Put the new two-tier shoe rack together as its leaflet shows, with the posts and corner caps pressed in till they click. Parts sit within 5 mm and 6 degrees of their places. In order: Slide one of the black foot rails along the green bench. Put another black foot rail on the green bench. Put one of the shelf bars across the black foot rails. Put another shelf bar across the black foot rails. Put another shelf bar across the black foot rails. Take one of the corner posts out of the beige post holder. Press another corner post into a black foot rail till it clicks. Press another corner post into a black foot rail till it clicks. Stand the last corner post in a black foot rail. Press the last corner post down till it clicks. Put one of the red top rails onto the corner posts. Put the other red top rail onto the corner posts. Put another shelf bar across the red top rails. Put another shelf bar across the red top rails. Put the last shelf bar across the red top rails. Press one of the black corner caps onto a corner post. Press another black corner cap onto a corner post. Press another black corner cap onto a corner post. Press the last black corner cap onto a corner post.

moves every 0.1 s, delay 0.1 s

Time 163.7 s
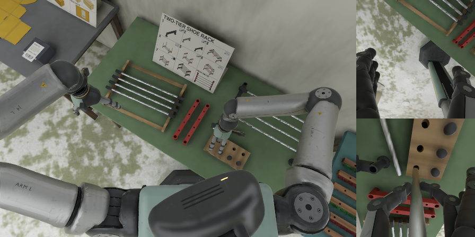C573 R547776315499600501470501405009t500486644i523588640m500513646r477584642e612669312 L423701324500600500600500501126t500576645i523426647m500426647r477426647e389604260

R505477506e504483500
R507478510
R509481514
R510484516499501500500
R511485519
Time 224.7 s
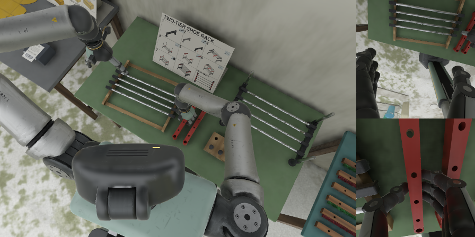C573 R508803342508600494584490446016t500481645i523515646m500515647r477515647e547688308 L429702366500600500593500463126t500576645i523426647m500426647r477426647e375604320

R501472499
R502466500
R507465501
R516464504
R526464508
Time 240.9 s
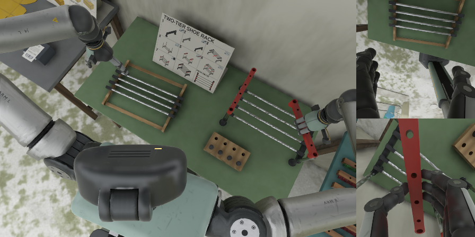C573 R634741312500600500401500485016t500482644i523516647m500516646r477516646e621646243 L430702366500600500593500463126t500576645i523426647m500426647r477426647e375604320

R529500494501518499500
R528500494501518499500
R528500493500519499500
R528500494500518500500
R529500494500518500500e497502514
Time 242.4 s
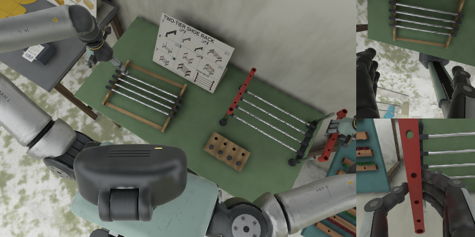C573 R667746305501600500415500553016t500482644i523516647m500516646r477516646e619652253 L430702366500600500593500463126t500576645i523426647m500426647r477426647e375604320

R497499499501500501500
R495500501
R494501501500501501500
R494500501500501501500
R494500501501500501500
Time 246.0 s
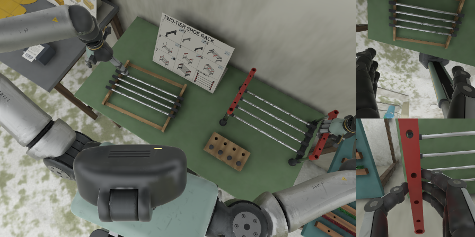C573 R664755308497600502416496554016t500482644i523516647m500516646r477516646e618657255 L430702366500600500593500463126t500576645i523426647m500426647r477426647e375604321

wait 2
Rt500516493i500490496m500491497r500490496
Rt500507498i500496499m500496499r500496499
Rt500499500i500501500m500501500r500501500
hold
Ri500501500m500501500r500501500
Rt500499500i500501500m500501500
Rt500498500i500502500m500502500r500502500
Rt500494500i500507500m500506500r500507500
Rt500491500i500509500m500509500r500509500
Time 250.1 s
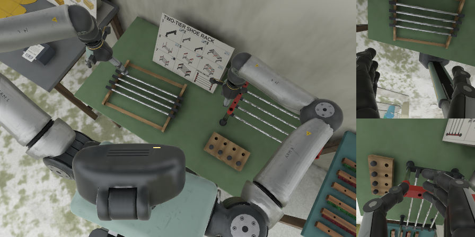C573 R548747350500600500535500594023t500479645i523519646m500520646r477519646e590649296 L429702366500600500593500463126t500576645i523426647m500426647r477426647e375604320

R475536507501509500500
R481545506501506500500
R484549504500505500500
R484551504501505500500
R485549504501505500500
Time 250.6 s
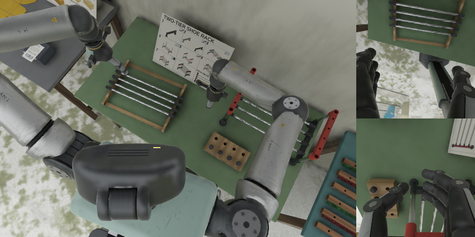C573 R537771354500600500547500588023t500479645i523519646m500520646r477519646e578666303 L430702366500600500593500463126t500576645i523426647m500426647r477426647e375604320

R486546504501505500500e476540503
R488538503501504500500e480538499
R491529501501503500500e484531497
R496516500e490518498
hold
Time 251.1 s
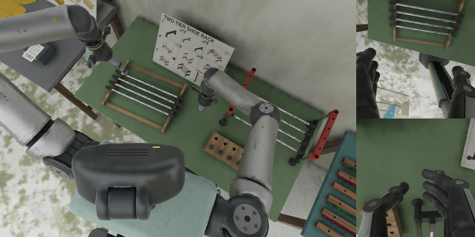C573 R531789356500600500553500585023t500479645i523519646m500520646r477519646e569681304 L429702366500600500593500463126t500576645i523426647m500426647r477426647e375604320

R500499499
hold
hold
B501505502
B503516506
B506529510
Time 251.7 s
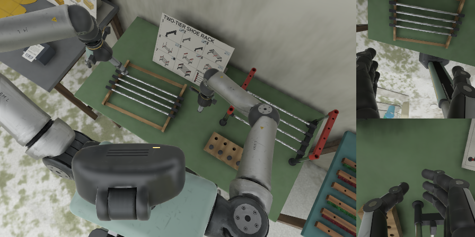C573 R530790357500600501553500585023t500479645i523519646m500520646r477519646e565682306 L429701366499600500593501463126t500576645i523426647m500426647r477426647e372604321

B509540515
B510548518
B511554520
B511554520
B510551519
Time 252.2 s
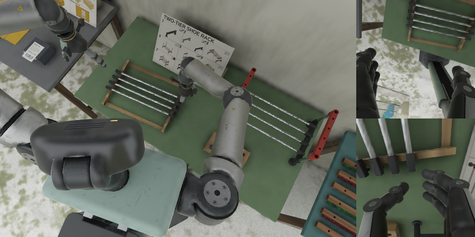C573 R503790372500600500548500588023t500479645i523519646m500520646r477519646e544682321 L402702376500600500595500469126t500576645i523426647m500426647r477426647e350604327

B509546517
B507536513
B505525510
B503512505
hold
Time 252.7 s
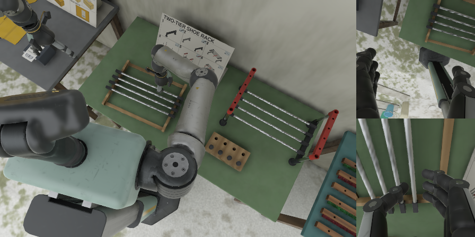C573 R476790385501600500543500590023t500479645i523519646m500520646r477519646e520682337 L374702383500600500597500474126t500576645i523426647m500426647r477426647e326604332

hold
hold
hold
hold
hold
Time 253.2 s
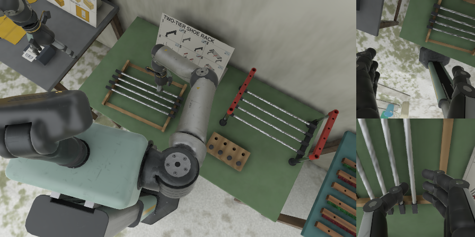C573 R476790386500600500543500590023t500479645i523519646m500520646r477519646e519682338 L374702383500600500597500474126t500576645i523426647m500426647r477426647e325604332

hold
hold
hold
R488501503
R473504508
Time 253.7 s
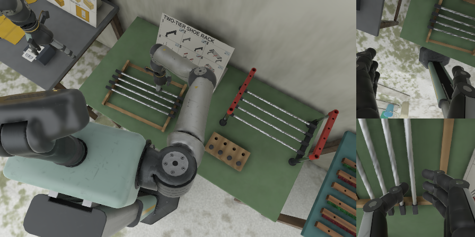C573 R476790386500600500543500590023t500479645i523519646m500520646r477519646e519682338 L374702383500600500597500474126t500576645i523426647m500426647r477426647e325604332

R462506512500501501500
R460506513e450512501
R465505510
R476503506
R490500503
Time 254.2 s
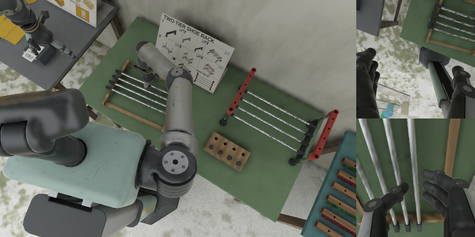C573 R457793392499600499544501590023t500479645i523519646m500520646r477519646e497687339 L373702384500600500597500474126t500576645i523426647m500426647r477426647e325604332

R498499500
hold
hold
R500506501501501500500
R500514502
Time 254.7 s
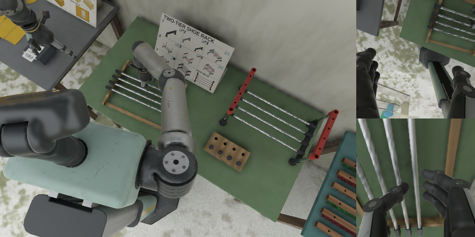C573 R455794393499600500544500590023t500479645i523519646m500520646r477519646e491688339 L374702383500600500597500474126t500576645i523426647m500426647r477426647e325604332

R500517500
R501515499t500502500i500499500m500499500r500499500
R501509498t500505500i500495500m500496500r500496500
Rm500492500
Rt500505500i500495500m500496500r500496500
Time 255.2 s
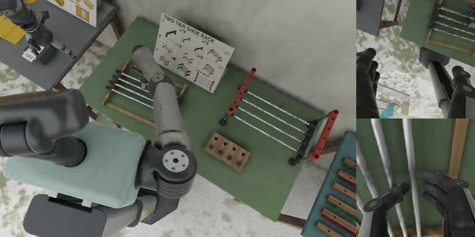C573 R454802394499600500544500590020t500481645i523518646m500519646r477518646e482692336 L374702383500600500597500474126t500576645i523426647m500426647r477426647e325604332

R502499498t500505500i500495500m500496500r500496500
Rt500505500i500496500m500496500r500496500
Rt500501500i500500499m500501500r500501500
Rt500510495i500495497m500496498r500496498
Rt500519490i500490496m500491496r500491496
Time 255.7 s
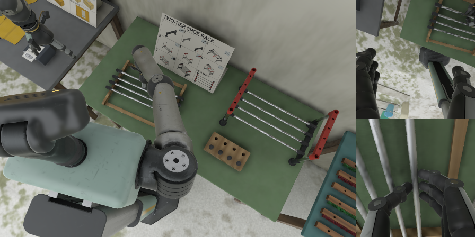C573 R455802394499600500544500590010t500486645i523513647m500513647r477513647e482692336 L374702383500600500597500474126t500576645i523426647m500426647r477426647e325604332

Rt500522488i500488495m500488495r500489495
R501498497t500522488i500487495m500487495r500488495
Rt500523488i500487495r500487495
R501496497t500524487i500486495m500486495
R501485497r500487495
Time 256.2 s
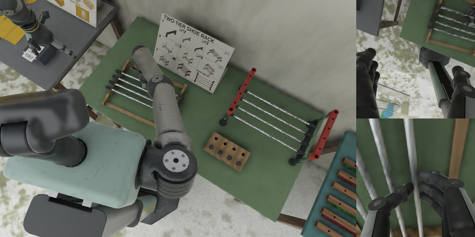C573 R455802394499600500544500590006t500488644i523512646m500512646r477512645e482692336 L374702383500600500597500474126t500576645i523426647m500426647r477426647e325604332

R502472497t500523487i500486494
R505465497
R508465494t500521488i500487494m500487494r500488495
R516464490499501501500
R524465486t500520489i500488495m500488495
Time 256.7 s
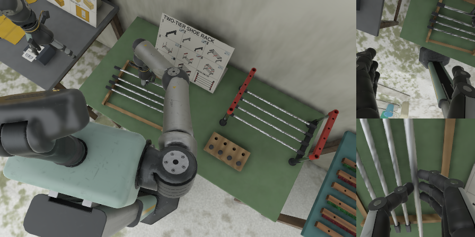C573 R456788394499600501544499590006t500488644i523511646m500512646r477512646e498685340 L374702383500600500597500474126t500576645i523426647m500426647r477426647e325604332

R532464484
R536464482
R538464481499501500500e545476494
R538464481e541464495
R538464481e539458493
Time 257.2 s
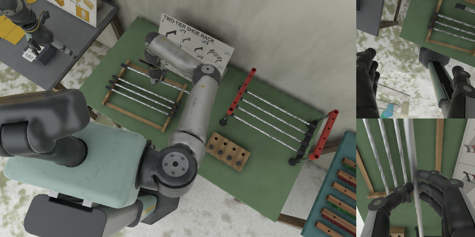C573 R472769385499600501545499589006t500488644i523511646m500512646r477512646e525676338 L374702383500600500597500474126t500576645i523426647m500426647r477426647e325604332

R537465481499501500500e536462489
R537464481e535469484
R537465481499501500500e533478482
R538465482
R539467481499501500500e532477476
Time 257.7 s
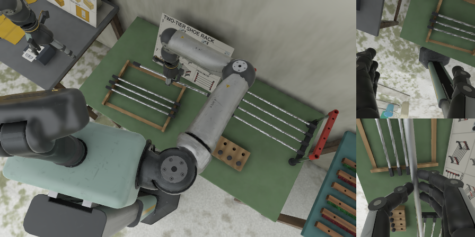C573 R492749375499600501547499588006t500488644i523511646m500512646r477512646e546658329 L374702383500600500597500474126t500576645i523426647m500426647r477426647e325604332

R543476480e530469473
R545490478499501500500e526469472
R549496476e527476467
R549498475500501500500e527489464
R550499475
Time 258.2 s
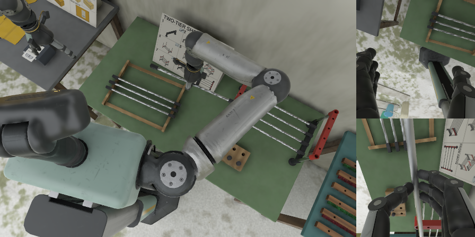C573 R518740363499600501548500588006t500488644i523511646m500512646r477512646e566643308 L374702383500600500597500474126t500576645i523426647m500426647r477426647e325604332

R549499476500501500500
R548500476
R549500475499501500500
R548499475
R547499477500501499500e513502463
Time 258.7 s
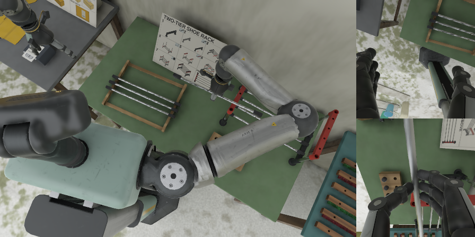C573 R545740350499600501550500587006t500488644i523511646m500512646r477512646e578646285 L374702383500600500597500474126t500576645i523426647m500426647r477426647e325604332

R548499477e511502463
R549499476500501500500e508504465
R547499476500501500500
R548499476500501499500
R547499476500501499500
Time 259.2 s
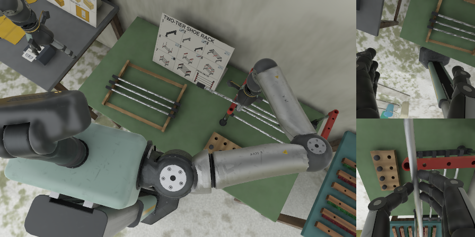C573 R571740337499600501551499586006t500488644i523511646m500512646r477512646e582649265 L374702383500600500597500474126t500576645i523426647m500426647r477426647e325604332

R548499476
R547499477500501500500
R548499476500502499500
R546500476t500520490m500487494
R542501479
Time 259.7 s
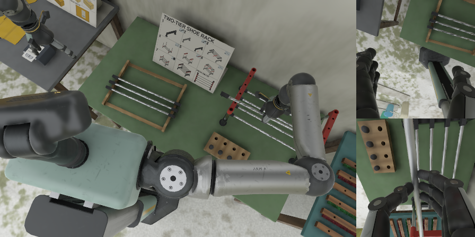C573 R595740325499600501553499585006t500488644i523511646m500512646r477512646e582652255 L374702383500600500597500474126t500576645i523426647m500426647r477426647e325604332

R529505485
R515509492
R504506497
R499501499
hold
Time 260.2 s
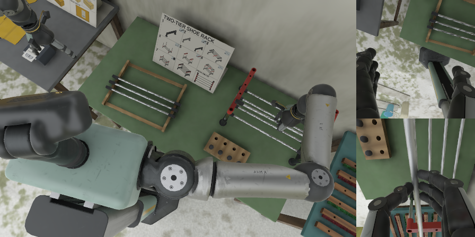C573 R609743318499600501553499585006t500488644i523511646m500512646r477512646e582653253 L374702383500600500597500474126t500576645i523426647m500426647r477426647e325604332

R499499499500501500500
R499499499
Rt500519490m500488494
R498500500501500500500
R497501501502501500500
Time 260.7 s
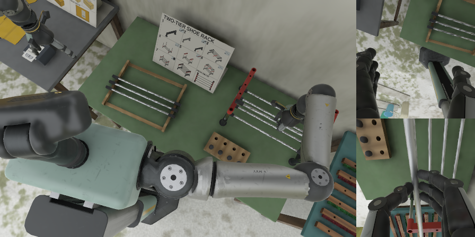C573 R609744318500600501554499584006t500488644i523511646m500512646r477512646e582653253 L374702383500600500597500474126t500576645i523426647m500426647r477426647e325604332

R497502501
R497502500502501501500
R497502500
R498503500
R499504499
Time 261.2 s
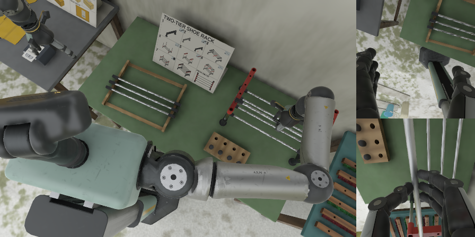C573 R608745319499600504555497583006t500488644i523511646m500512645r477512646e582654251 L374702383500600500597500474126t500576645i523426647m500426647r477426647e325604332

R499504499
R499504499
R499504499
R499504499
R499504499
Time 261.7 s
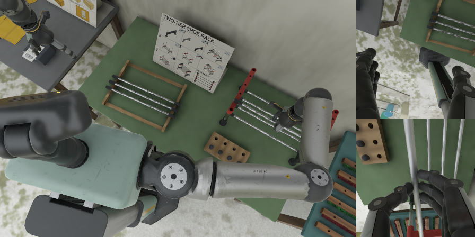C573 R608748319498600504555497583006t500488644i523511646m500512645r477512646e582654252 L374702383500600500597500474126t500576645i523426647m500426647r477426647e325604332

R499505499
R499505499
R499504499
R499499499
R499498499
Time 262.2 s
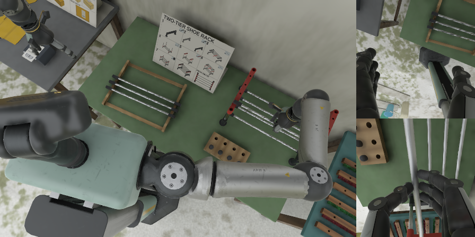C573 R608751319499600504555497583006t500488644i523511646m500512645r477512645e582655253 L374702383500600500597500474126t500576645i523426647m500426647r477426647e325604332

hold
hold
hold
hold
Rm500488495
Rt500510496i500494498m500494498r500494498
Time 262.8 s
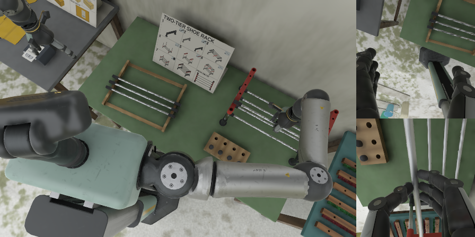C573 R608751319499600504555497583006t500488644i523511646m500512645r477512645e582655253 L374702383500600500597500474126t500576645i523426647m500426647r477426647e325604332

R498498499t500499500i500500501m500500501r500500501
Ri500501500m500501500r500501500
hold
Rt500500499i500501499m500501499r500501499
R499497499t500499499i500502499m500501499r500501499
R498487500t500494500i500506500m500505500r500506500
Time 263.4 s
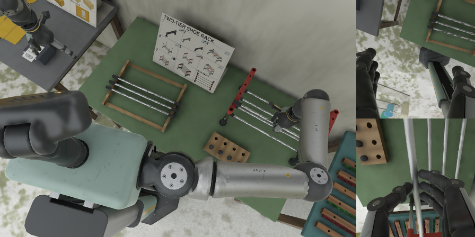C573 R608750319499600504555497583010t500486644i523513646m500514646r477514646e582655253 L374702383500600500597500474126t500576645i523426647m500426647r477426647e325604332

R496477501t500492501i500507501m500507501r500507501
R488475504r500505501
R478480507t500497501i500502501m500502501r500501501
R465488512499499500500
R455495517
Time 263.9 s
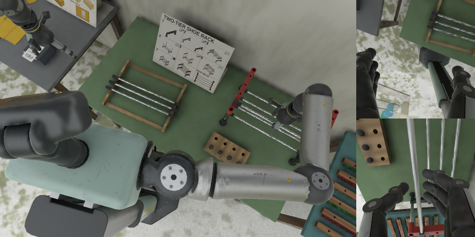C573 R602741322499600504555497583023t500479645i523520647m500520647r477520647e582653252 L374702383500600500597500474126t500576645i523426647m500426647r477426647e325604332

R451498519500499500500
R449499519500499500500
R450499519500499500500
R450499519500498500500e498492528
R449499519
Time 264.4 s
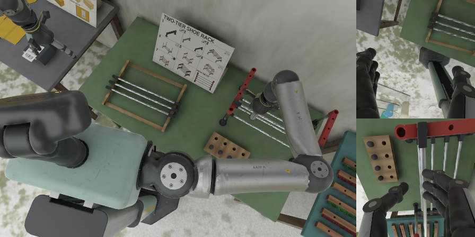C573 R578740332499600504553497584023t500479645i523520647m500520647r477519647e582652259 L374702383500600500597500474126t500576645i523426647m500426647r477426647e325604332

R450498519500499501500
R450500518499499501500
R452502518499499500500
R451506518500499500500e488496544
R454511517500499500500e488498541
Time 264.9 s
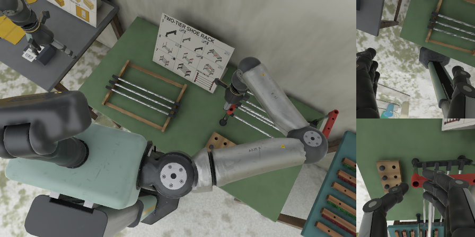C573 R551740343499600502551498586023t500479645i523520647m500519647r477519647e580649278 L374702383500600500597500474126t500576645i523426647m500426647r477426647e325604332

R456517517e485504542
R455521517500499500500e482507544
R457522516e480509542
R457523516501499501500e476512540
R456525516500498501500
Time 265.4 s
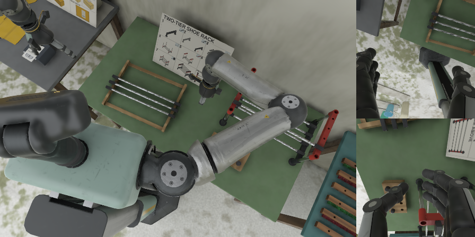C573 R527750353500600502550499587023t500479645i523520647m500519647r477519647e571651301 L374701383500600500597500474126t500576645i523426647m500426647r477426647e325604332

R457524516
R458523516501499500500
R456524516e467526532
R456524517501499500500e465533528
R456524516500499500500e463533525
